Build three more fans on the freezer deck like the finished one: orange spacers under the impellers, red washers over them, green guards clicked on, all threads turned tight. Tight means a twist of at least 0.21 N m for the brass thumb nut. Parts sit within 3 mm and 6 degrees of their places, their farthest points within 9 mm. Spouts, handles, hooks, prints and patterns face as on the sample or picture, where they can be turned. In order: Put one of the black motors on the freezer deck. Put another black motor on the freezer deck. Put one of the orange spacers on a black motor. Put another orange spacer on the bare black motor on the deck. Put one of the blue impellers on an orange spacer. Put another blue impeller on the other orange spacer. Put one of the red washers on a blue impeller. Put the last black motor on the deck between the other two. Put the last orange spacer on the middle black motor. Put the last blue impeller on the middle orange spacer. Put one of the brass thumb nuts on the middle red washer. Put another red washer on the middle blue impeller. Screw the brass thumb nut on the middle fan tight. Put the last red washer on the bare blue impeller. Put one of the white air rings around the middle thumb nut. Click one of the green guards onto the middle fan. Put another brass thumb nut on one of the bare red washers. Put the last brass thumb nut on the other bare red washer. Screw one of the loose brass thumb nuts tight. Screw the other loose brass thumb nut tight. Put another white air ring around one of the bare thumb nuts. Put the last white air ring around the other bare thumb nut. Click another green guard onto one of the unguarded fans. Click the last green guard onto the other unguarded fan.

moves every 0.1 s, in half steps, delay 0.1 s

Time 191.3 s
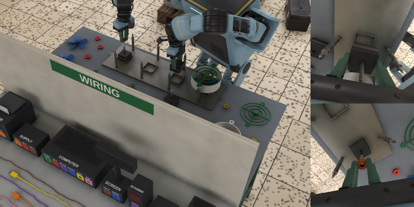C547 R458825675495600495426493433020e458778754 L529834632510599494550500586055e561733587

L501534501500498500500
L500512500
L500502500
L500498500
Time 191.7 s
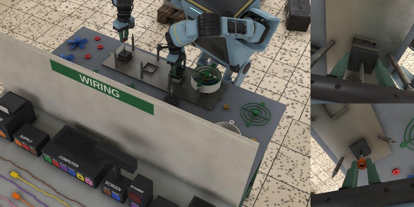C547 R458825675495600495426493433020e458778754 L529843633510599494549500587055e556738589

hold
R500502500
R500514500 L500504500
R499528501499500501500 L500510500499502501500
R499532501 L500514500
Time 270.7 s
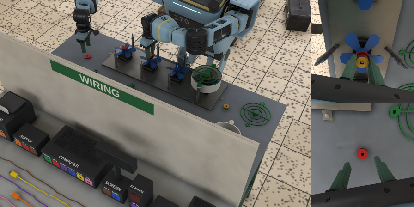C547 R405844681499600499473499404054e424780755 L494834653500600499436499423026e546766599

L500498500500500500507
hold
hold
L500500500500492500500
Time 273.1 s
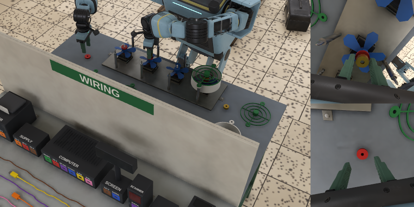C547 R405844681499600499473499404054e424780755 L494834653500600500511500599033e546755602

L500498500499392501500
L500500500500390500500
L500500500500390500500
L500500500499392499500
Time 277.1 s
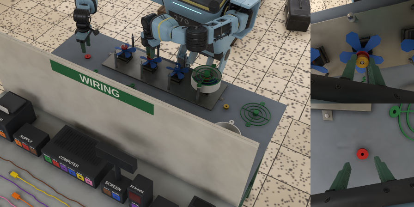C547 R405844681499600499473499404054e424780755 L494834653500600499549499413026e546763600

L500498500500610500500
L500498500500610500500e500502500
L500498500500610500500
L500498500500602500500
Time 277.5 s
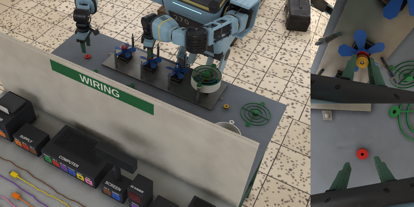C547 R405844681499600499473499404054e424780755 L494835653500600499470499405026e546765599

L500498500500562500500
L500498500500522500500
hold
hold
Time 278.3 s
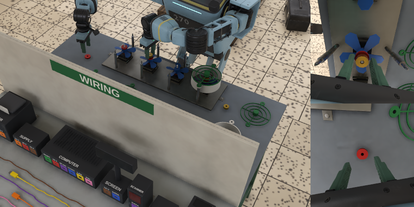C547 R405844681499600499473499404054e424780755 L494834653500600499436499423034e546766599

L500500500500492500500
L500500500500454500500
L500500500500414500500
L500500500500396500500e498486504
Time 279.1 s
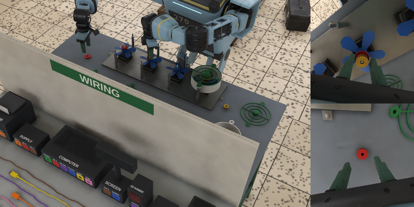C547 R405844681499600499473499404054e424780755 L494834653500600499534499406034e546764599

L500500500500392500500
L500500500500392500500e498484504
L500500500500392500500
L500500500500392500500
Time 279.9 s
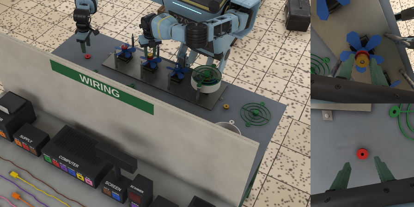C547 R405844681499600499473499404054e424780755 L494834653500600499592500540034e546760601

L500500500499392501500
L501500501499392501500
L501500501500392500500
L500500500500392500500
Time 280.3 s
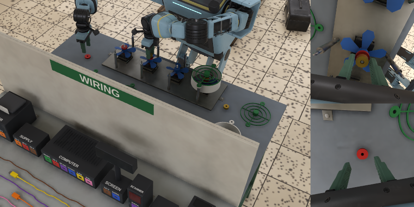C547 R405844681499600499473499404054e424780755 L494834653500600499534501594034e546756602

L500500500500392500500
L500500500500392500500
L500500500500392500500e500478508
L500500500500390500500
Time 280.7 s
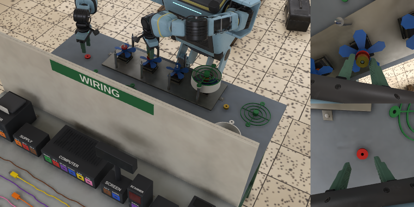C547 R405844681499600499473499404054e424780755 L494834653500600499455501589034e545753603

L500500500500392500500
L500500500500392500500
L500500500500392500500
L501500499500392500500e498470518
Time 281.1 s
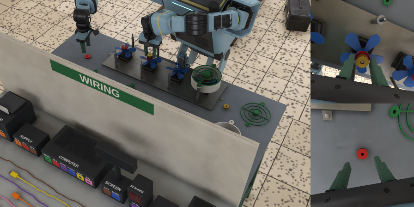C547 R405844681499600499473499404054e424780755 L494834653500600499404500528034e545748605

L500500500500400500500
L500500500500436500500
hold
hold
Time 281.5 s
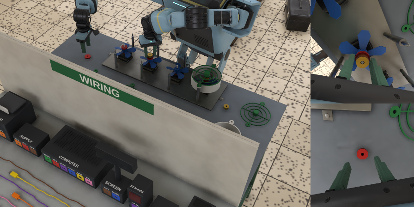C547 R405844681499600499473499404054e424780755 L494834653499600499405499470034e545743609

L500500500500500500483
hold
hold
hold
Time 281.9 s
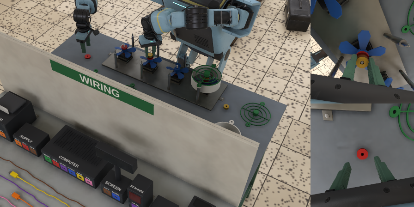C547 R405844681499600499473499404054e424780755 L494834653499600499405499470025e545743609

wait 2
L501500501500502500490
L501500501500508500500
L500500500500544500500
L500500500500584500500
L500500500500604500500
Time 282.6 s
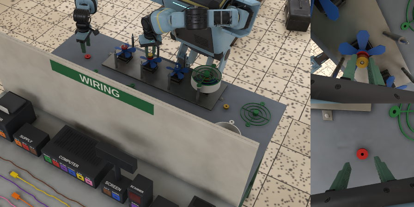C547 R405844681499600499473499404054e424780755 L494834653499600499401499484025e545744608

L500500500500606500500
L500500500500606500500
L500500500500608500500
L500500500500608500500
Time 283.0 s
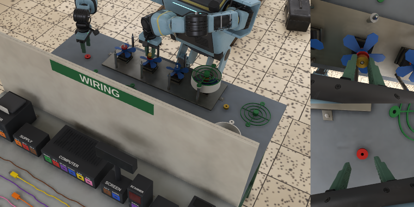C547 R405844681499600499473499404054e424780755 L494834653500600499419500558025e545750605

L501500501500606500500
L501498499500606500500
L501498499500608500500e502508496
L500498500500608500500
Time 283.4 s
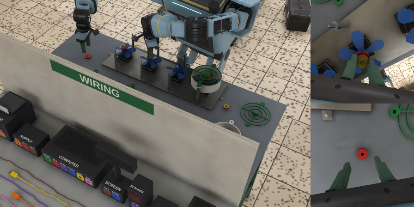C547 R404844681499600499473499404054e424780755 L494835653500600499486501599025e546755602

L501498501500606500500
L500498500500606500500
L500498500500608500500
L501498499500608500500
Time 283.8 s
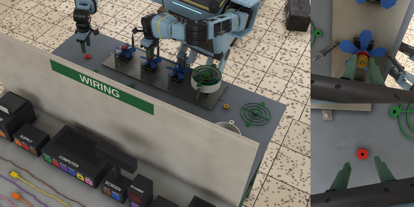C547 R404844681499600499473499404054e424780755 L494835653500600499562501579025e546758601

L501498499500606500500
L500498500500606500500
L500498500499606499500e499502501
L500498500500608500500
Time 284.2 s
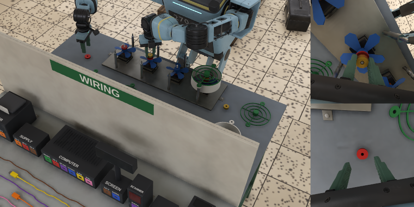C547 R405844681499600499473499404054e424780755 L494835653499600499599501510025e546761600

L500498500500608500500
L500498500500606500500
L500498500500604500500
L500498500500590500500
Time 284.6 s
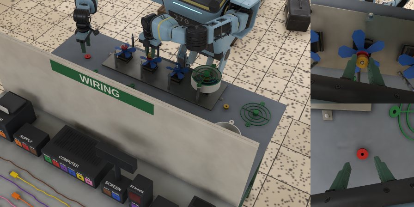C547 R405844681499600499473499404054e424780755 L494835653500600499576500435025e546763600

L500498500500576500500
L500498500500568500500
L500498500500566500500e500498500
L500498500500566500500
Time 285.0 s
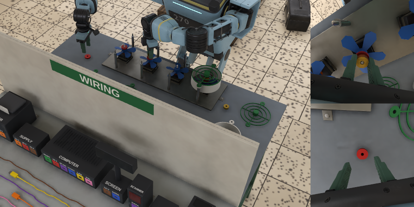C547 R405844681499600499473499404054e424780755 L494835653500600499526499403025e546765599

L500500500500486500500
hold
hold
hold
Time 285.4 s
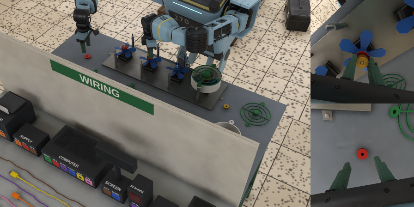C547 R405844681499600499473499404054e424780755 L494835653500600499519499402025e546765599

hold
L500500500500514500500
L500500500500526500500
L501500501501520499500
L500500500
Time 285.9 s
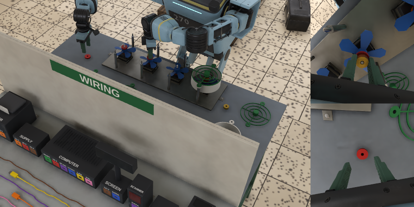C547 R405844681499600499473499404054e424780755 L494835653500600499510499401025e546765599

L500500500500506500500
hold
R500502500 L500500500500504500515
R500512500
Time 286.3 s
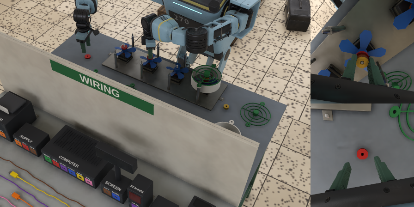C547 R405844681499600499473499404054e424780755 L494835653500600499508499400025e546765599

R500524500
R500538500
R499548499
R500548500
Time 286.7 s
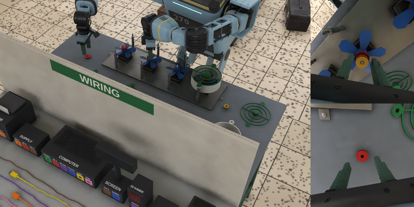C547 R405849681499600499473499404054e424781754 L494835653500600499506499400040e546765599

R500538500 L500500500500492500500
R500526500 L500500500500456500500
R500514500500500500474 L500500500500416500500
R500506500 L500500500500396500500
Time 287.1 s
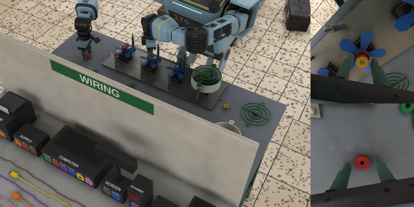C547 R404858681499600499473499404054e424784753 L494835653500600499520499402040e546765599

L500500500500394500500
L500500500500394500500
L500498500500400500500e500488503
L500486500500436500500
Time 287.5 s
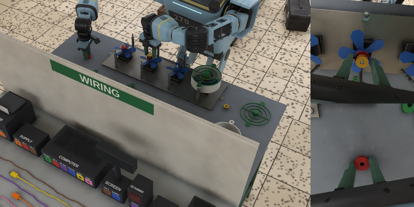C547 R404858680500600499473499404031e424784753 L494835653500600499584500445040e546764599

L503472497500476500486
L513458479500488500500
R500498500 L528448457500484500500
R501486499 L543454432500474500500
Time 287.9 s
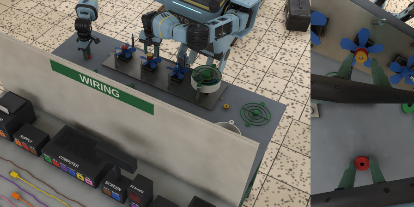C547 R404858681500600499473499404031e424784753 L495829652500600499596500474040e548760598

R506470497 L553468417501466499500
R520448492 L559482408501464499500e589482446
R539432486 L559490405499462499500
R559424478 L559496405499462499500
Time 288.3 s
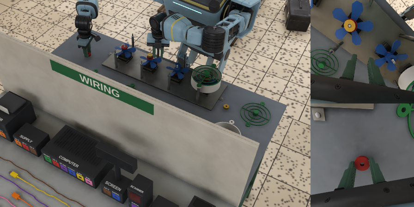C547 R406852680499600499473499404031e424782754 L506822635499600500600501497026e565755587

R573426472503500500500 L559504405499462499500
R581432470 L559508405500462500500
R586436468503500497500 L559510405500462500500e595506476
R587440467503500497500 L561512407499462499500e591506483
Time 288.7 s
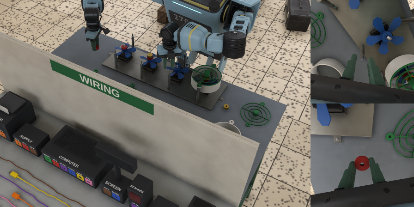C547 R421836674499600500473500404031e423779751 L519822614499600500597501526026e586755578

R589442466e490484446 L561510407499462499500e588510488
R592450466503500500500e490484437 L559512405500462500500e587514493
R594456466e492486428 L559512405500462500500e581512501
R600472463503500497500e497494418 L559516405500462500500e574516502
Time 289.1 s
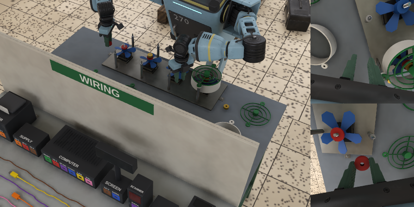C547 R441823667499600502473501404031e421776740 L533824593500600500585500552026e606757575

R602482462503500497500e503496410 L558512407499464499500e568514505
R603492460e508498401 L558514407499464499500e559514507
R604496462503500497500e516500397 L558516407500462500500e554514507
R604498462e524500395 L559514405500462500500
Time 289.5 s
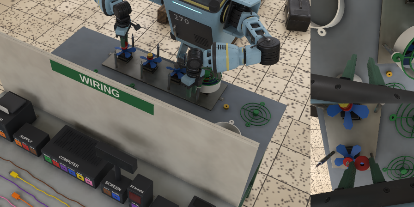C547 R463819658500600503473503404031e421775720 L546827573500600500567500574026e621761576

R603500460501500499500e531498396 L559512405499462499500
R603504460501500499500 L559516408499462499500
R606504461501500499500 L559518408500462500500
R606506461503500500500 L559516405499462501500
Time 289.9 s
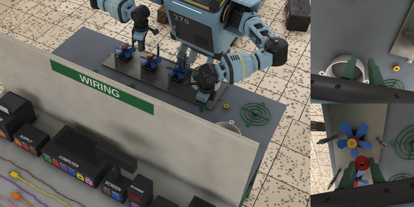C547 R486819650502600505473506404031e428775697 L559830552500600500543500590026e630763578

R603506460503500500500 L559514405497462500500
R603506460501500499500 L558516407499462499500
R602508462 L556516408500464500500
R596508464501500499500e574498430 L553514414500466500500
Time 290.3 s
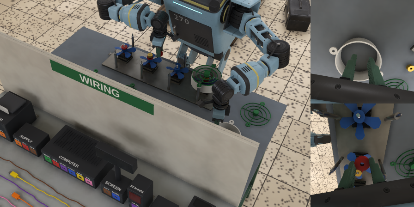C547 R509820641502600508473508404031e442776675 L572834532500600500515500599026e632767578

R586508468e570496443 L549512424497470500500
R561506478501500499500 L533510444497478500500
R537504487 L518506467499486499500
R517502495 L506502486
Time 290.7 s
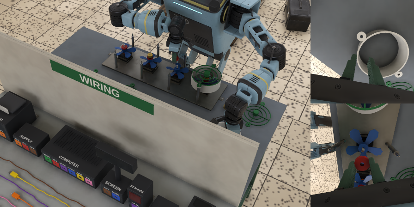C547 R528822634502600509473509404031e457776662 L583837515500600500492500600026e628770576

hold
hold
hold
hold
L499500499
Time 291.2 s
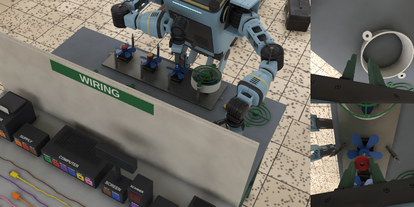C547 R530822633503600509473510404031e459776661 L584837514500600500490500599026e627770576

hold
L500502500
hold
hold
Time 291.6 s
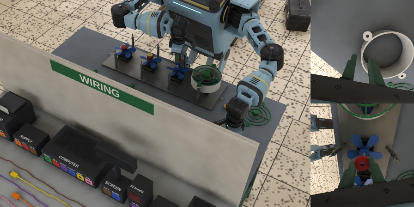C547 R530822633503600509473510404031e459776661 L584837513500600500490500599026e626770576

hold
R499510499
R497520500499500499500
R499528501
R500532500
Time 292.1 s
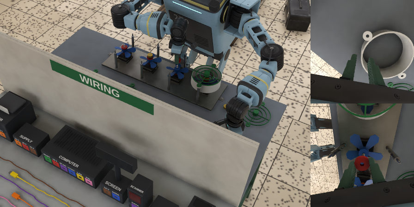C547 R530824633503600509474509404031e459777661 L584837513500600500490500599026e626770576

R500530500
R500526500
R501524499
R500524497
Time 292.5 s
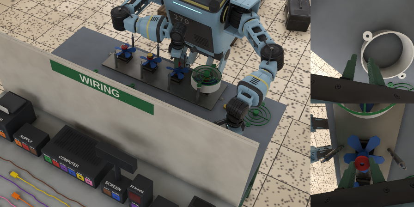C547 R530831633503600509474509404031e458781662 L584837513500600500490500599026e626770576

R499520499
R499516499
R500514500490500504500
R500512500480500505500
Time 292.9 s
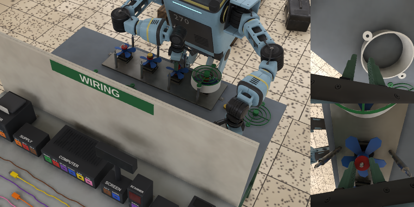C547 R530835633503600509473509404031e459783662 L584837513500600500490500599026e626770576

R501506501486500502500
hold
hold
hold
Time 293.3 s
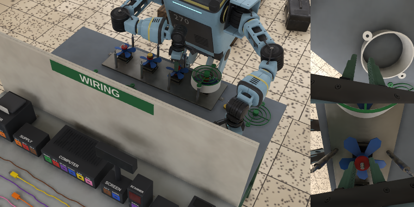C547 R530837633501600499473500404031e458783662 L584837513500600500490500599026e626770576

L500512500
L500526500
L501544501500498500500
R500502500500500500515 L503554500e494514500
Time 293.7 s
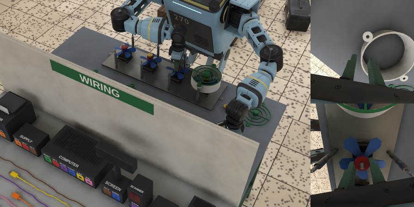C547 R530837633501600500473500404031e458783662 L584841514500600500490500599026e626771576

L504552502
L500540500
L499528501
L500516500
